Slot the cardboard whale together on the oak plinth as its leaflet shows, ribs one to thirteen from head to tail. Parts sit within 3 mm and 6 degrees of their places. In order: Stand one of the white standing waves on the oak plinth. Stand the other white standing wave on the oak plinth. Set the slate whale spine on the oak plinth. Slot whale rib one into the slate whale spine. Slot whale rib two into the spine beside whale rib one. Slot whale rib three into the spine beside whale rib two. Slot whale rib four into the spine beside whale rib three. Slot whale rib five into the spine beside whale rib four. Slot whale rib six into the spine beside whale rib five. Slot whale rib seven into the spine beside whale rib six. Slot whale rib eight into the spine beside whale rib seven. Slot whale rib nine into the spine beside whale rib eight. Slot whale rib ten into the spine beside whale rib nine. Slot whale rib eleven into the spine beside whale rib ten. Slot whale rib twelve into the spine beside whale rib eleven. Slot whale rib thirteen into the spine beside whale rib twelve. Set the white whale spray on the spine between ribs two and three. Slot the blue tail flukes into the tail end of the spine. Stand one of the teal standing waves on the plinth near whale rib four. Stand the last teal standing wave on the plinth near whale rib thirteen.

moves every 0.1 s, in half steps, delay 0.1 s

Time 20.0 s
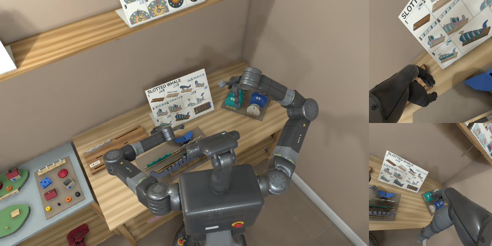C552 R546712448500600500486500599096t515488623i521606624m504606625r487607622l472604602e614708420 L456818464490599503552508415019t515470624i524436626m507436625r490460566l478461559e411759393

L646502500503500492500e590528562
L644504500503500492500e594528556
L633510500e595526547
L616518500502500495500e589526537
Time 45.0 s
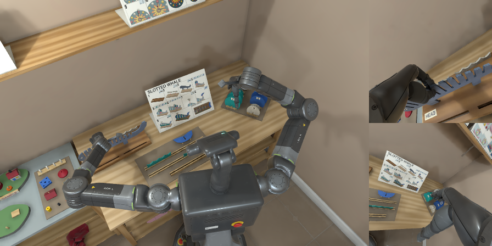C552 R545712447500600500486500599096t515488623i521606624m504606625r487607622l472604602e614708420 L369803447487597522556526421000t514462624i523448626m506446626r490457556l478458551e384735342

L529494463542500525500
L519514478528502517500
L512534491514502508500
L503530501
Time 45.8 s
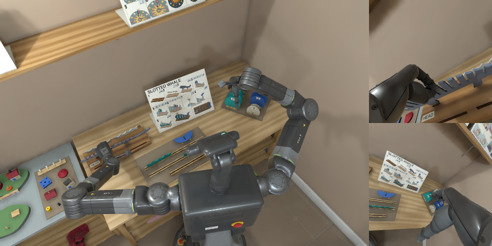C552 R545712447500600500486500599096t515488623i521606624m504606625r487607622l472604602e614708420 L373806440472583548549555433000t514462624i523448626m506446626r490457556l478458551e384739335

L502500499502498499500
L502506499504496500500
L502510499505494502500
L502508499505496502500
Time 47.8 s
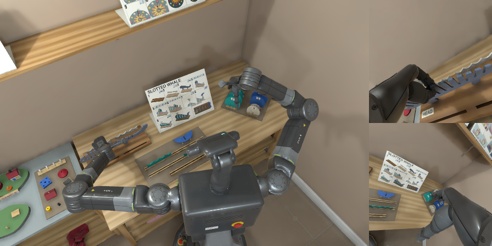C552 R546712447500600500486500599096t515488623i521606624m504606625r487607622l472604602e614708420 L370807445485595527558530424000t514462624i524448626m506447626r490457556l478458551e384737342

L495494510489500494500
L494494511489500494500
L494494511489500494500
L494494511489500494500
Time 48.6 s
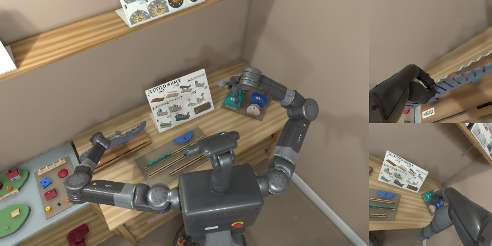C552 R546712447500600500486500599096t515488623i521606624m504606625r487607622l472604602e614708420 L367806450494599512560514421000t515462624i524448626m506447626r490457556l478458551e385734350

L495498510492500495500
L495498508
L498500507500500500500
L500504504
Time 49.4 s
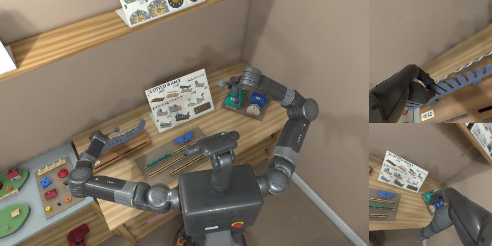C552 R546712447500600500486500599096t515488623i521606624m504606625r487607622l472604602e614708420 L365808452496600508560509421000t515462624i524448626m506447626r490457556l478458551e386734355

hold
hold
hold
L501494497t503488496i498506497m500505497
L502492499t500498500i500501500m500501500
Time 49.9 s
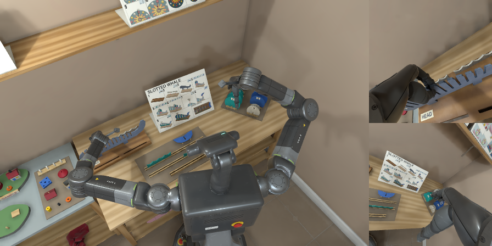C552 R546712447500600500486500599096t515488623i521606624m504606625r487607622l472604602e614708420 L365809453496600508560509421000t515462624i524448626m506446626r490457556l478458551e386735355

L502488499t500501500i500499500m500499500
L502486499t500501500i500499500m500499500
L501478497t500502499i500498499m500498499
L501470497t500502500i500497500m500497500
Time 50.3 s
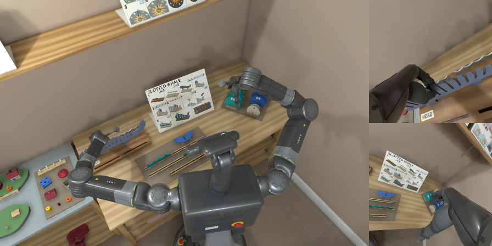C552 R546712447500600500486500599096t515488623i521606624m504606625r487607622l472604602e614708420 L365808453496600508560509421004t514465624i524446626m506445626r490457556l478458551e385734354

L502456499t501507500i500490500m500492500r500502502l500501502
L504450499m500492500r500501504l500501503
L516452502499502498500t501504500r500503505l501502505
L533462507501506497500m500498500r500501506l500501503
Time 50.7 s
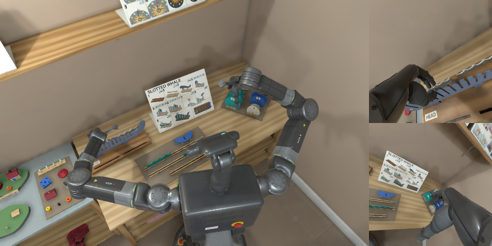C552 R546712447500600500486500599096t515488623i521606624m504606625r487607622l472604602e614708420 L365800453496600509561509421018t515471624i524437626m506437625r490459559l478459553e385733352

L565470518503512492500t500499500l501502504e500490504
L595474525506518489500r500500504l501501504e501488508
L620476533508522486500l501501503e507490519
L630480536507524484500r500500502l500500502e508492527
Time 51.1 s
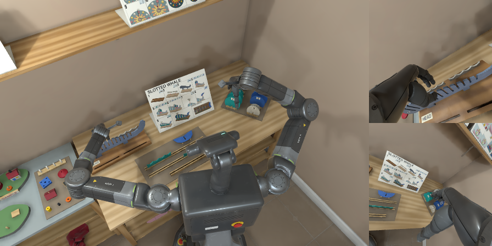C552 R545712447500600500486500599096t515488623i521606624m504606625r487607622l472604602e614708420 L376795456501599511555508417019t515470624i524436626m506436626r490460564l479461558e385731353

L632484537505524485500e510492537
L635486538504524483500e512490543
L635488538504526483500e514494548
L635488538504526483500e518494553
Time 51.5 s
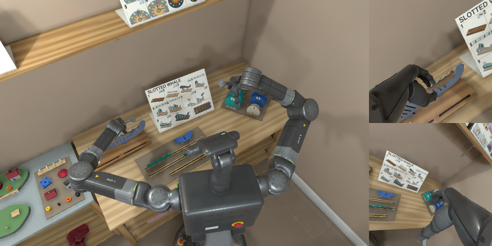C552 R546712447500600500486500599096t515488623i521606624m504606625r487607622l472604602e614708420 L406791464515598514540506409019t515470624i524436626m506436626r490460566l479461560e388729362

L635490538504526481500e522494558
L635488538504524481500e526494563
L633488539502524482500e532496567
L632490537502524482500e537500569
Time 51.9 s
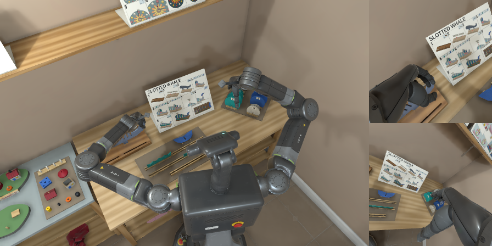C552 R546712447500600500486500599096t515488623i521606624m504606625r487607622l472604602e614708420 L433790472529595512524505403019t515470624i524436626m506436626r490460566l479461560e393728374

L628490537502524482500e539500569
L618490534502522484500
L591492525500518489500
L562492517499512492500
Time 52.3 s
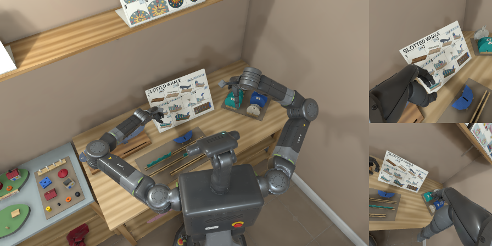C552 R546713448500600500486500599096t515488623i521606624m504606625r487607622l472604602e614709420 L455789479540592507510503401019t515470624i524436626m506436626r490460566l479461560e399728384

L531494507500506496500
hold
L499498498
hold
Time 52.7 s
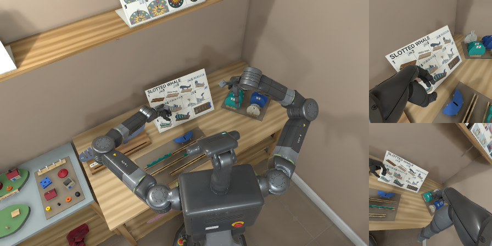C552 R546712447500600500486500599096t515488623i521606624m504606625r487607622l472604602e614708420 L463788481543590505505503400019t515470624i524436626m506436626r490460566l479461560e402729389

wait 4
L499498498
hold
hold
L501498497
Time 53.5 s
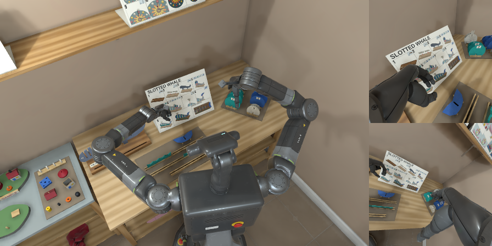C552 R546712447500600500486500599096t515488623i521606624m504606625r487607622l472604602e614708420 L463788481543590505505503400019t515470624i524436626m506436626r490460566l479461560e402729389

hold
B502498499
B506492496
B513482491
B521473487
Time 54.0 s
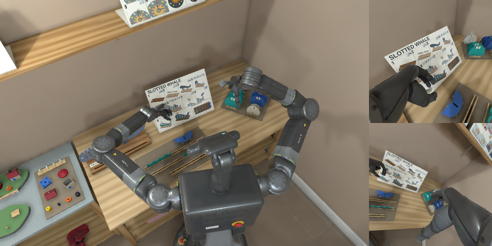C552 R549712449501600500488500599096t515488623i521606624m504606625r487607622l472604602e618708422 L466788484544590505504503400019t515470624i524436626m506436626r490460566l479461560e406729393

B527465483
B532457479
B535452476
B538449475
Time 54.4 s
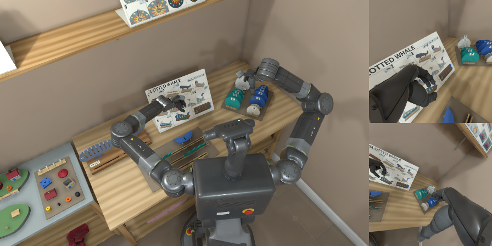C552 R572713464500600500494500600096t515488623i521606624m504606625r487607622l472604602e639709431 L492788503543590502498503400019t515470624i524436626m506436626r490460566l479461560e425729415

B540446474
B540445474
B539447474
B536451476
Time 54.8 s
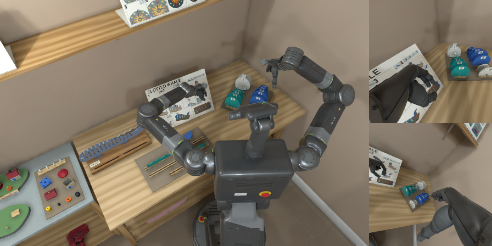C552 R602713479500600499501501600096t515488623i521606624m504606625r487607622l472604602e665708441 L525788525543590498490503401019t515470624i524436626m506436626r490460566l479461560e451729442

B533456478
B528463482
B523469485
B516478489
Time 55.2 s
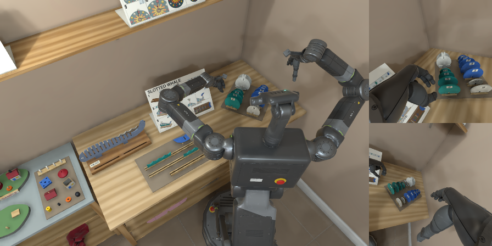C552 R625713489500600500507500600096t515488623i521606624m504606625r487607622l472604602e686708447 L551788539543590496485503401019t515470624i524436626m506436626r490460566l479461560e472729460

B509488494
hold
hold
hold
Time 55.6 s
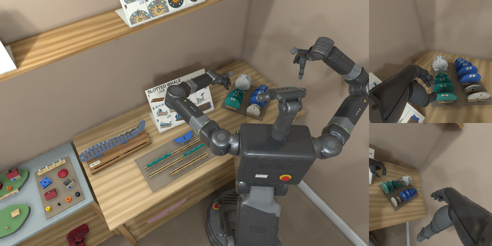C552 R629712490500600500508500600096t515488623i521606624m504606625r487607622l472604602e689708449 L555788540543590495484503401019t515470624i524436626m506436626r490460566l479461560e475729463

hold
hold
hold
hold
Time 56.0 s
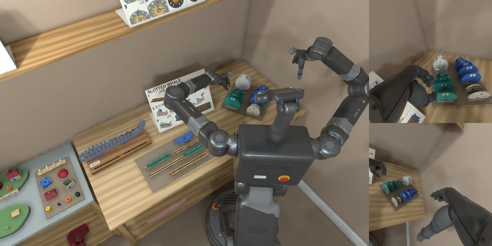C552 R629713490500600499508501600096t515488623i521606624m504606625r487607622l472604602e689708449 L555788541543590495483503401019t515470624i524436626m506436626r490460566l479461560e476729463

hold
hold
hold
hold
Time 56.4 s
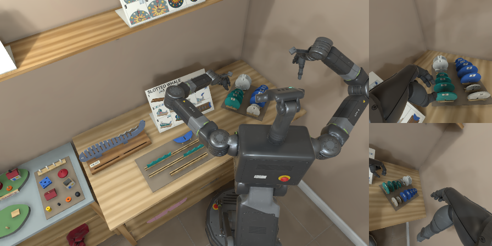C552 R629712490500600500508500600096t515488623i521606624m504606625r487607622l472604602e689708449 L555788541543590495484503401019t515470624i524436626m506436626r490460566l479461560e476729463

L520502501499504498500
L542506503499508496500
L577514505496514491500
L604518507496518489500
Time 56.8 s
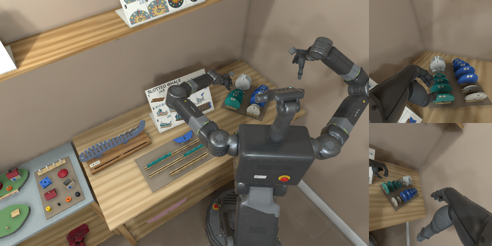C552 R629712490500600500508500600096t515488623i521606624m504606625r487607622l472604602e689708449 L560789541545589493480503402019t515470624i524436626m506436626r490460566l479461560e478730465

L624524510494522485500e584544551
L634526513494524485500e595552547
L634536513494524483500e606568543
L629546513494522485500
